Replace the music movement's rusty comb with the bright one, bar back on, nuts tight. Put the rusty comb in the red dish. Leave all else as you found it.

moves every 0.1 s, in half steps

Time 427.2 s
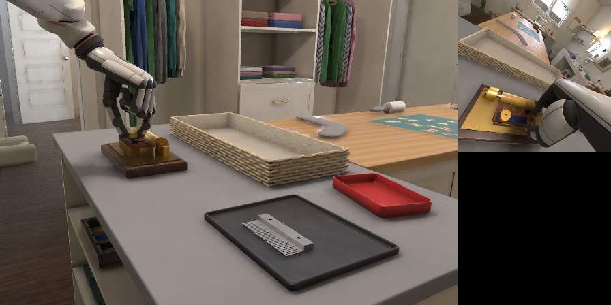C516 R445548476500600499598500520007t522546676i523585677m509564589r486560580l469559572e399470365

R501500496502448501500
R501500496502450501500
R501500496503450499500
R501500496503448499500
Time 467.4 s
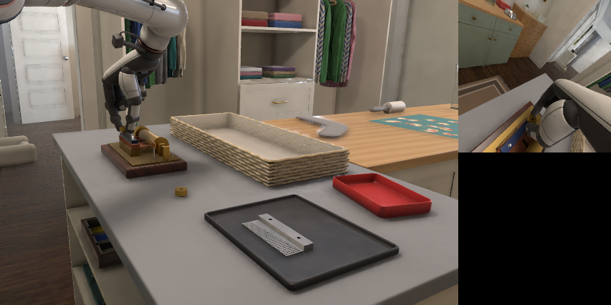C516 R435547491500600501421499562006t521548675i523587677m509564589r486561579l469559572e419484382

R503502495
hold
R502504497500498500500
R502502497500492500500
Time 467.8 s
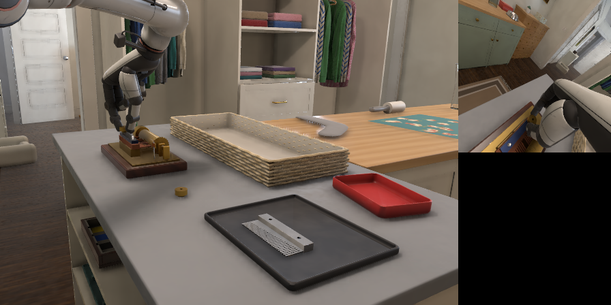C516 R435547491500600500421500561006t521548675i523587677m509564589r486561579l469559572e420484383

R501502498500486500500
R501502498500484500500
R501500498498486499500
R501498498498488499500
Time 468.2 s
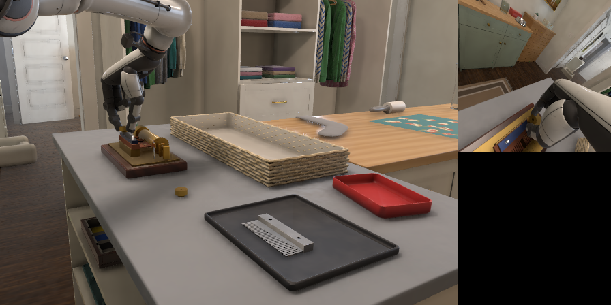C516 R435547491500600501415499553007t521547675i523587677m509564589r486561579l469559572e421488386

R502496497500490500500
R501496496500494500500t502509498
hold
R501500498
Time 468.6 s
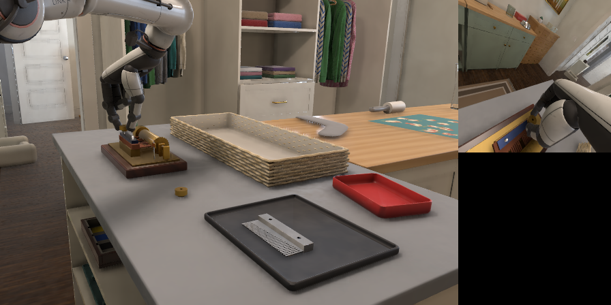C516 R435547491500600500412500548007t521547675i523586677m509564589r486561579l469559572e422489387

hold
R501498496
R502484494500504500500
R505472493500510500500
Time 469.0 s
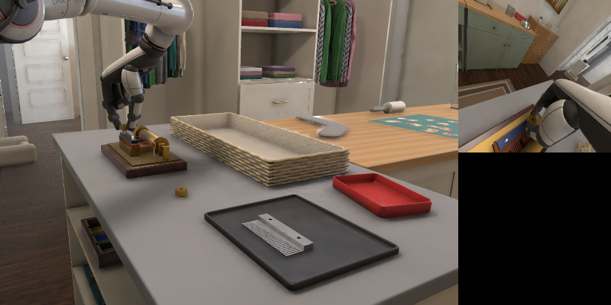C516 R435545491500600500413500549007t521547676i523586677m509564589r486561579l469559572e422489387

R510474485500520500500
R513488477500528500500
R518496471500534500500
R523498467501536498500t502511497i502487496
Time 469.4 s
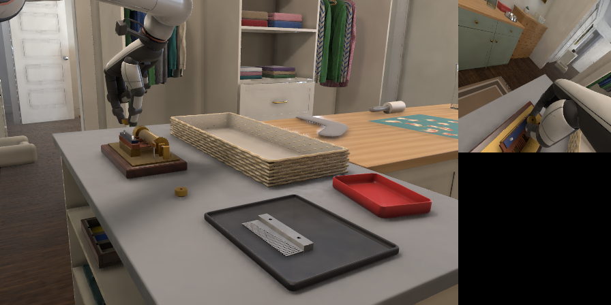C516 R438542488500600499422500563007t521546676i523586677m509564589r486561579l469559572e420482379

R524500465501536498500
R524500465503538499500
R523500467501538498500
R523500467501538498500
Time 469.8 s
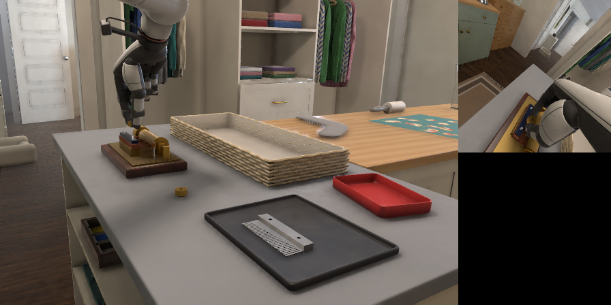C516 R444542480499600500446500584007t522546676i523586677m509564589r486561579l469559572e415473366

R523500467501536498500
R523500467500536500500
R523500467500538500500
R523500467499536497500
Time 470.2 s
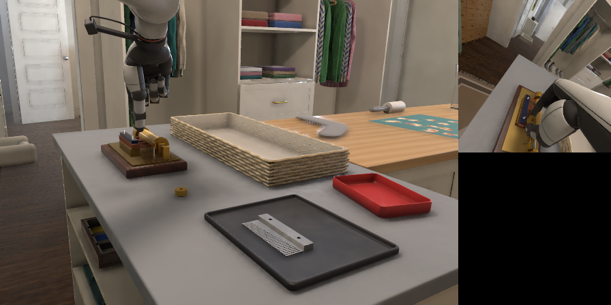C516 R449542474499600500473499596007t522546676i523586677m509564589r486561579l469559572e410469356

R521498466499536497500
R523498467499538497500
R523500467499538497500
R523500467499536497500
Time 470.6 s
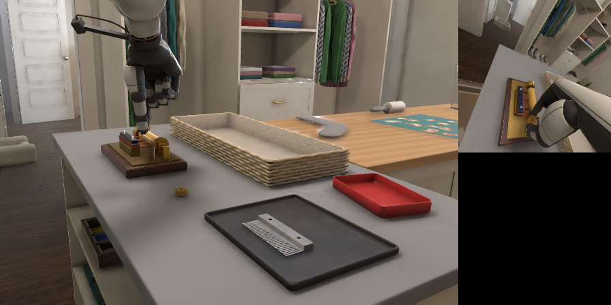C516 R454542467499600500501500600007t522546676i523586677m509564589r486561579l469559572e405466347

R523500467498536499500
R523500467498536499500
R523500467499536497500
R523500467499536497500
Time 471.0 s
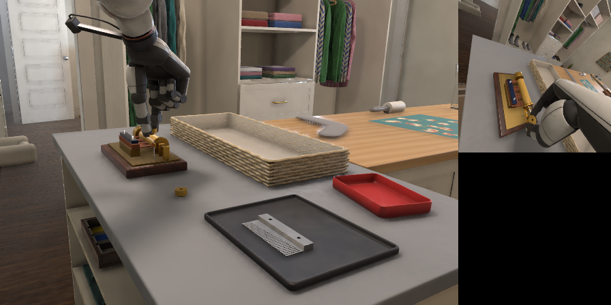C516 R459542460499600500529500596007t522546676i523586677m509564589r486561579l469559572e401464340

R523502467498538499500
R523502470498538499500
R522506471499536497500
R518512474498536499500
